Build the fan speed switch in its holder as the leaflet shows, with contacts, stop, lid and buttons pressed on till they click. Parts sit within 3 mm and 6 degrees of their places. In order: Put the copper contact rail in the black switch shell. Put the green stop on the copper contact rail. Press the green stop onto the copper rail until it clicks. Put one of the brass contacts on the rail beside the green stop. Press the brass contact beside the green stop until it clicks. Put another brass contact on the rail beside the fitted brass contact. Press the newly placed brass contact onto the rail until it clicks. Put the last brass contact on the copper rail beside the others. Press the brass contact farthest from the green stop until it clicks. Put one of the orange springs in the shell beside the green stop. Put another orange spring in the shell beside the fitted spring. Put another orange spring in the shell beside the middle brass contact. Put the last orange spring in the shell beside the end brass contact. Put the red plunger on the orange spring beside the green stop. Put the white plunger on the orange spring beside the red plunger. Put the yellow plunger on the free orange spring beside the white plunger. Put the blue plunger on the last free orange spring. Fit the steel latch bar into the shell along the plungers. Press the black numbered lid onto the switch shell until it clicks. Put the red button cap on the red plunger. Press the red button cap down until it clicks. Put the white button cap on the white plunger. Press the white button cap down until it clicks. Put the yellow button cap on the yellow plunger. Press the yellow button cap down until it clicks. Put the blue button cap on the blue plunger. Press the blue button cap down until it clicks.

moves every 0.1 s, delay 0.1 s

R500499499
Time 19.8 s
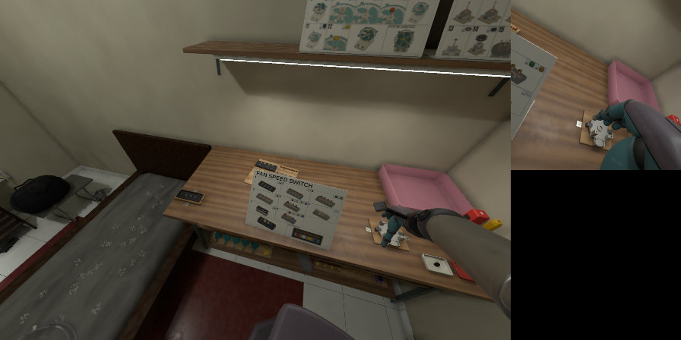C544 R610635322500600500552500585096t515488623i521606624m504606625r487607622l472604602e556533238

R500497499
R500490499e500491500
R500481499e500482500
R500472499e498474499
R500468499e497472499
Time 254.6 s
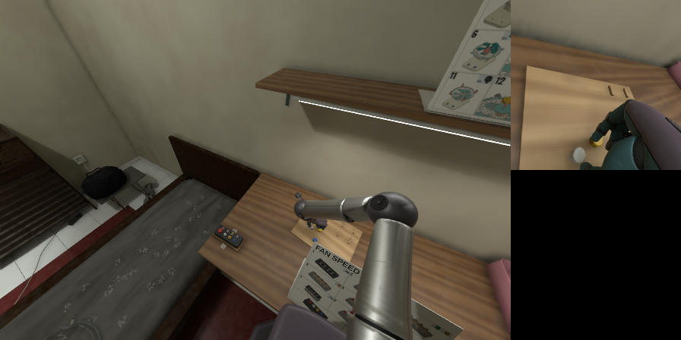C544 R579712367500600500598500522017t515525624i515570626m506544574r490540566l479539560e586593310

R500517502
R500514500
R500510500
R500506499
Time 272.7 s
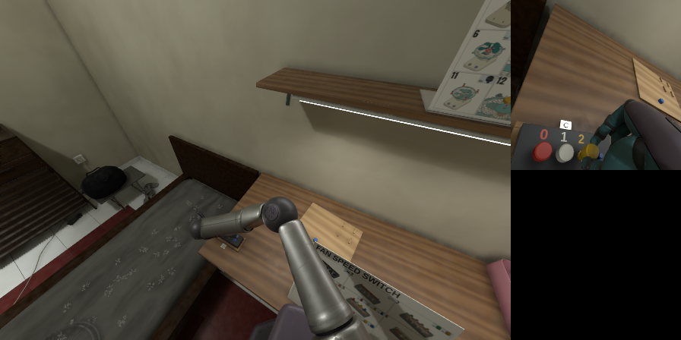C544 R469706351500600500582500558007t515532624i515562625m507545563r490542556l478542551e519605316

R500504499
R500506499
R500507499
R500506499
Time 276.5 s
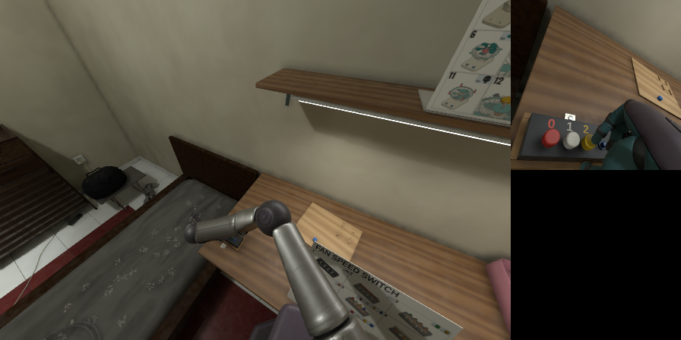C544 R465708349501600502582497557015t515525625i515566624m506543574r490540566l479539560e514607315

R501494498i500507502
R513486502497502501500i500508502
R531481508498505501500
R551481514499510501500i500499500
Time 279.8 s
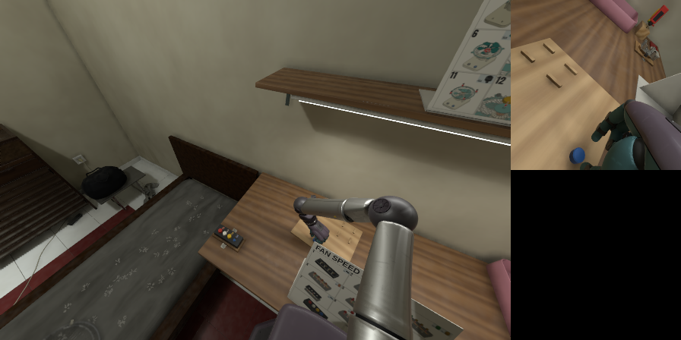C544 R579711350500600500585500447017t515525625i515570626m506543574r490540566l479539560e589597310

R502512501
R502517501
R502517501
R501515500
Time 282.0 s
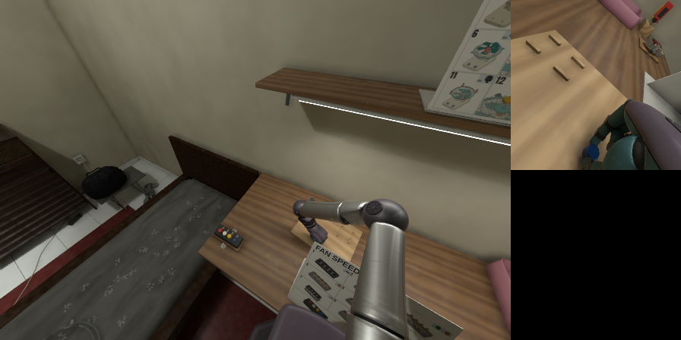C544 R579718350500600500585500447007t515531624i516561625m506544570r490540561l479540555e588603312

R497462510500494500500
R491460525500489500500m500500497r500501497l500501498
R485466543500485500500
R472477554500481500500m500500497l500501498
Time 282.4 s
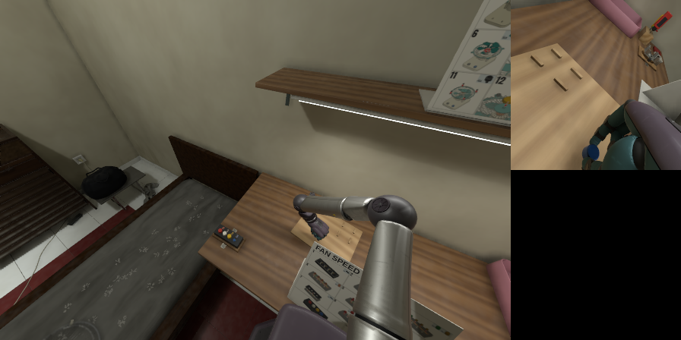C544 R578706355500600500588500453007t515531624i516561625m506544566r490541558l479540553e586595311

R457488555500480500500r499501499
R441495542500479500500
R429498525501479500500m500501498r499501499l500501499
R422499509501478500500
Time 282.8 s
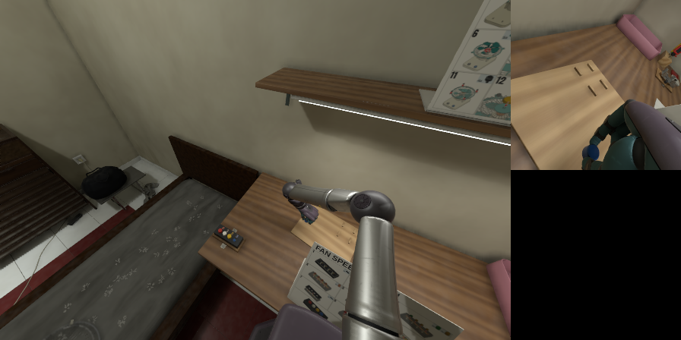C544 R563702372500600499597500475007t515531624i516561625m506544564r490541557l478541551e572599317

R419499498501478500500
R418499490501478500500
R419499486501478500500
R419499482501478500500
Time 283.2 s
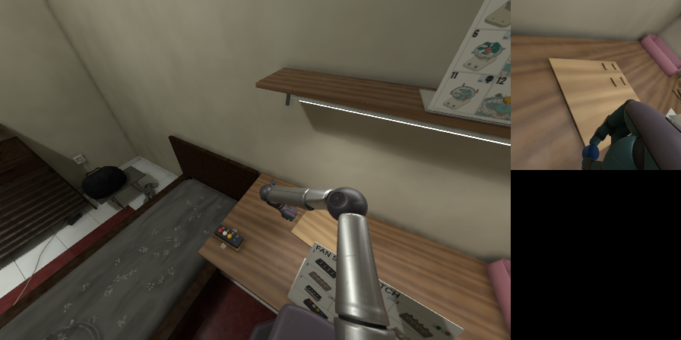C544 R537702372500600500600500500007t515531624i516561625m506545562r490542556l478542551e558599320

R420499479500478500500
R421499475500478500500
R423499472500479500500
R426499469500479501500
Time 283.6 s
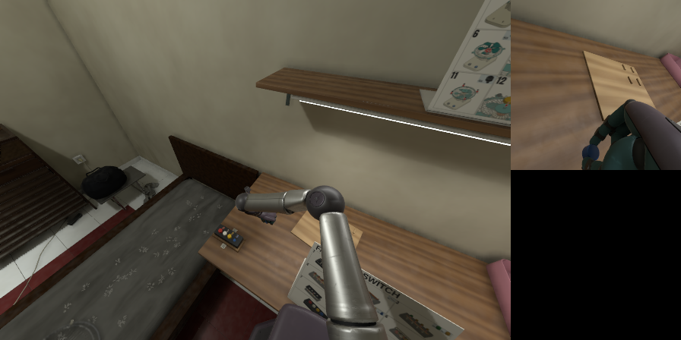C544 R513702367501600500598499522007t515531624i516561625m506545562r490542556l478542551e548599320

R431499466500480501500
R438500465500481501500
R446501466500483500500
R455503470500486500500
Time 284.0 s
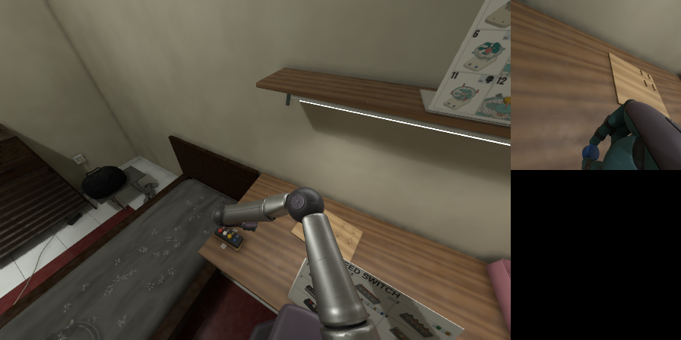C544 R490702356500600500590500544007t515531624i516561625m506545562r490542556l478542551e534599319

R464507475500489500500
R475509482500492501500
R486512489
R494510495
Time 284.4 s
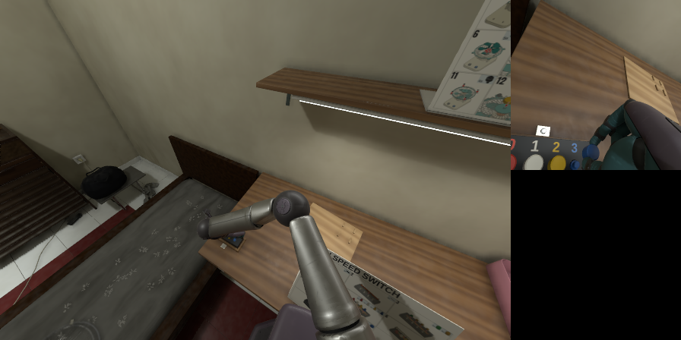C544 R477704348500600500583500556007t515531624i516561625m506545562r490542556l478542551e526600317

hold
hold
hold
hold
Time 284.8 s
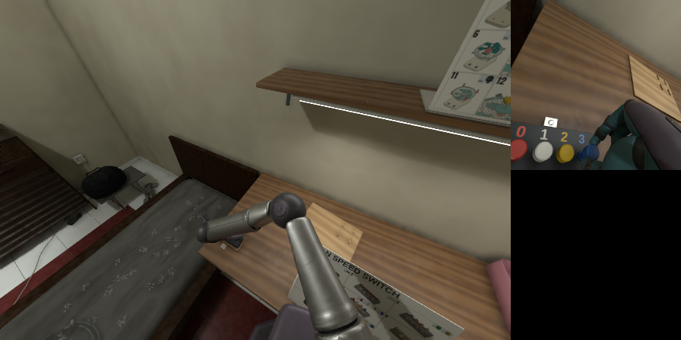C544 R475706347500600500582500558007t515531624i516561625m506545562r490542556l478542551e524602317

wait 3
R500499499500500499500
hold
R500501499
R500503499
R500505499
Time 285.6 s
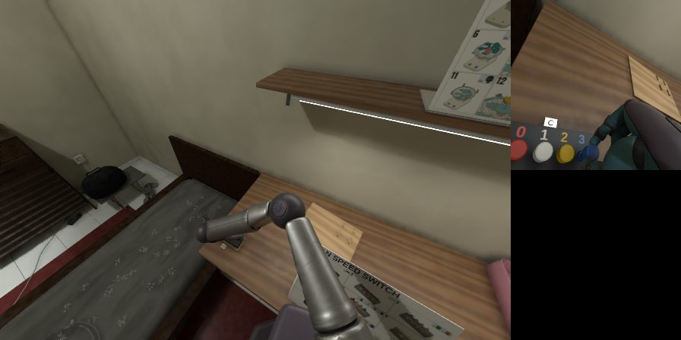C544 R475706347500600500582500558007t515531624i516561625m506545562r490542556l478542551e524602317

R500506499
R500506499
R500505499
hold
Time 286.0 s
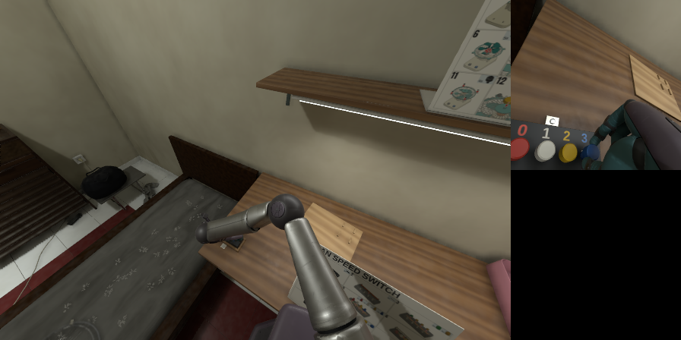C544 R475709347500600500582500558007t515531624i516561625m506545562r490542556l478542551e523604317

hold
hold
Rt502514496i502487496r500501500
Rt501506498i501494498
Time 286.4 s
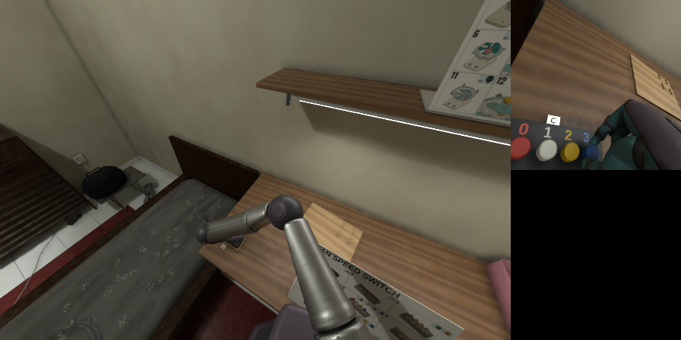C544 R475709347500600500582500558007t515531624i516561625m506545562r490542556l478542551e523604317

Rt500499500i500501500r500499500
Rt500497500i500502500r500499500
Rt500496500i500504500
Rt500495500i500506500m500500502r500500503l500499501
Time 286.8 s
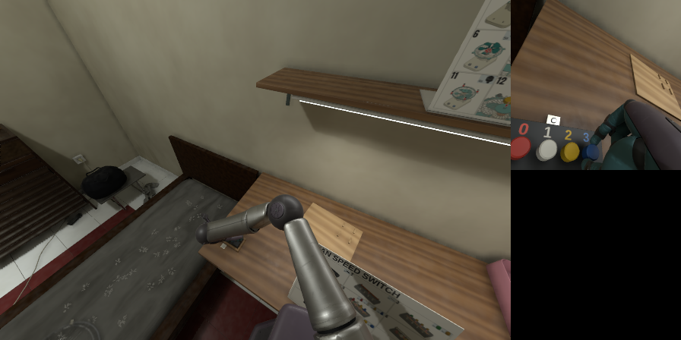C544 R475709347500600500582500558011t515529624i516564626m506545562r490541556l478542551e523604317

Rt500497500i499505500m500499507r500499504l501498505
Ri499502500m500499509r500499507l500499504
Rm500499508l500500504
R501493499m500500505r500500504l501499504
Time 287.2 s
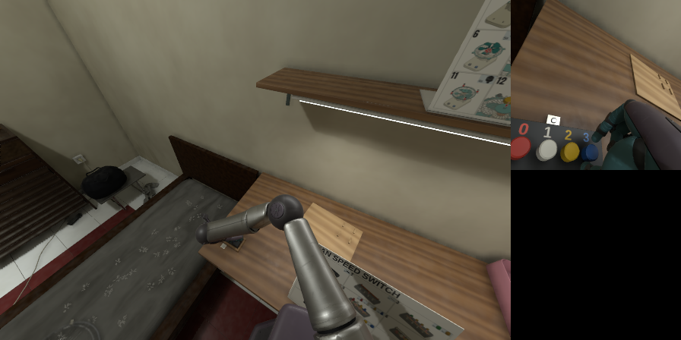C544 R475709347500600500582500558016t515525624i515569626m507543571r490540563l478540555e523604317

R501486498
R496484495m500500502r500500502l501499503
R490488489
R487495487r500500501
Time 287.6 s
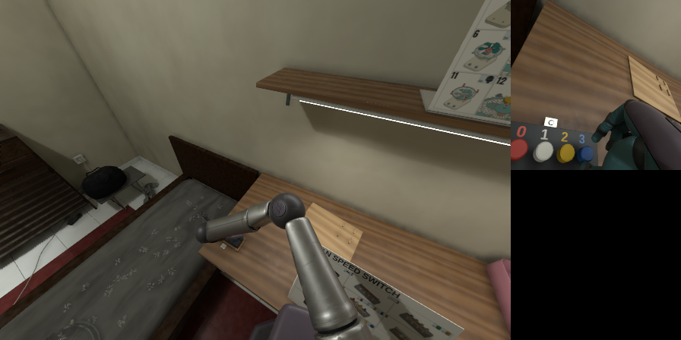C544 R474706346500600500582500558016t515525624i515569626m507543574r490540565l479539559e523602316

R488499488
R493502492
R498504495
R500507498
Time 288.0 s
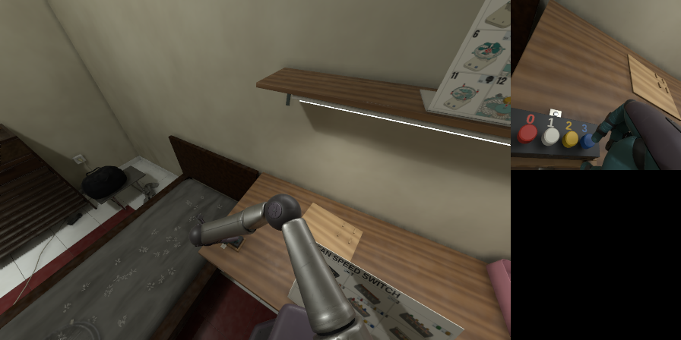C544 R471706343500600500582500558016t515525624i515569626m507543574r490540566l479539559e521602316

R502509499
R502510500
R502513499
R501513499500500501500
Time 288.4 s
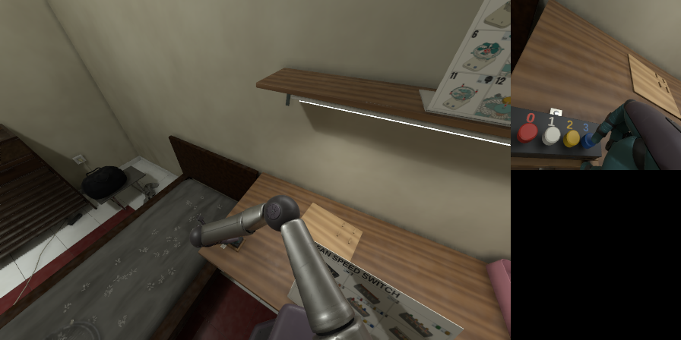C544 R471707344501600501582499557015t515525624i515567625m507543574r490540566l479539559e520604316

Ri500503501
hold
Ri500505502
Ri500505502
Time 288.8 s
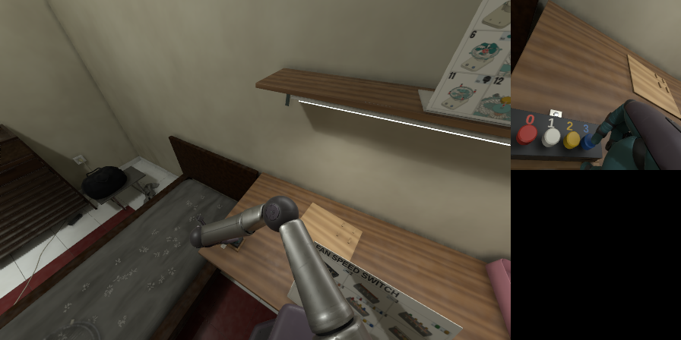C544 R471708345501600502582498557015t515525624i515565624m507543574r490540566l479539559e519604316

Ri500506502
Ri500507502
R500509498
R501500498i500507503
R501488497t500491500i501517502
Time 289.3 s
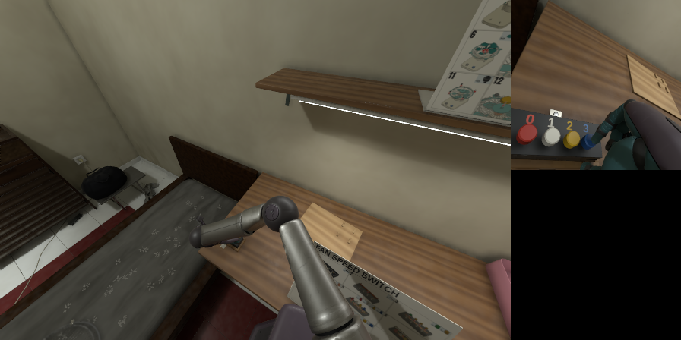C544 R471708345501600502582498557015t515525624i515567624m507543574r490540566l479539559e519604316

R501473494t500489500i501521501
R500459488i500515499
R498453479i499500499
R496457473i499494499
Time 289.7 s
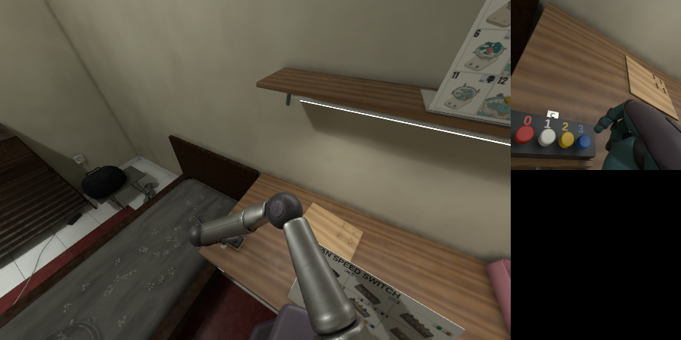C544 R471699341500600501582500557035t515515624i516586626m507543574r490540566l479539559e522596314

R496464471i500494500
R495471473i500497500
R497478478
R497484483
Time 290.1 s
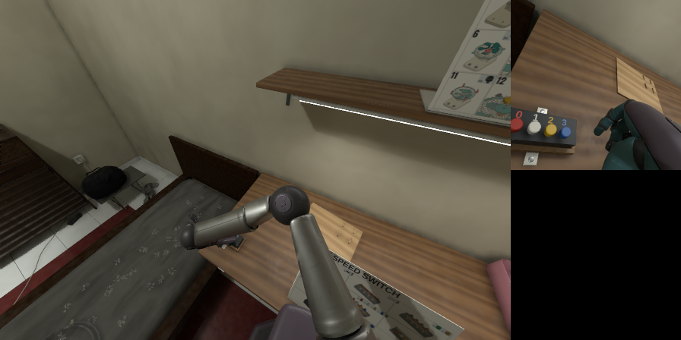C544 R470688334500600501582500557033t515514624i515580626m507543574r490540566l479539559e523589313

R499490490
hold
hold
hold
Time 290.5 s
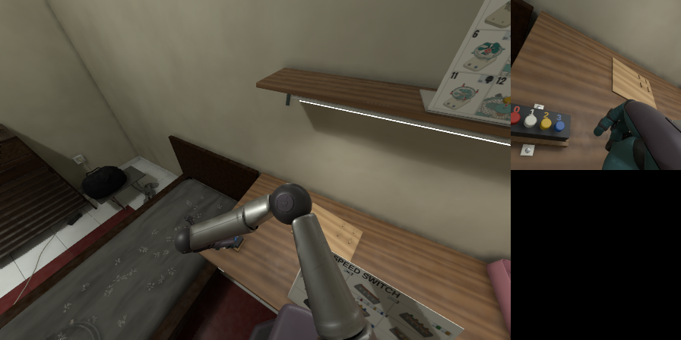C544 R469684330500600501582500557033t515514624i515580625m507543574r490540566l479539559e523586312

hold
hold
hold
hold
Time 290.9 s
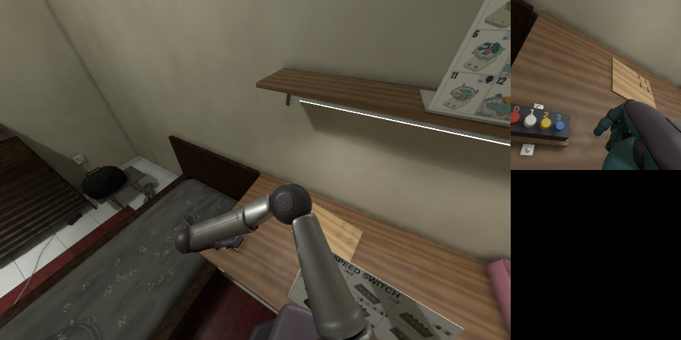C544 R469684330500600500582500557033t515514624i515580625m507543574r490540566l479539559e523586312

hold
hold
hold
hold
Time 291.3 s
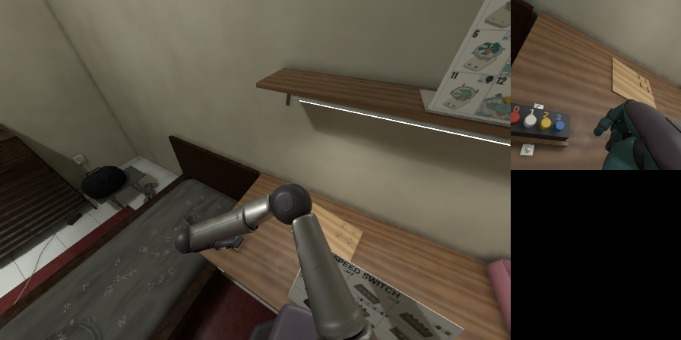C544 R469684330500600500582500557033t515514624i515580625m507543574r490540566l479539559e523586312

done
